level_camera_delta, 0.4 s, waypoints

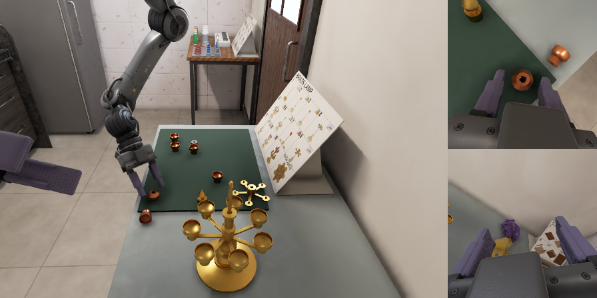R -167 167 212, 98 17 -10, 7 -79 -61, 94. L -197 554 625, 44 76 -47, -73 0 -68, 51. Base. Camera 597, 2 55 84, 100 -3 0

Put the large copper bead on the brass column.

R500500500500500500500 L509514490501501500501 B500500500
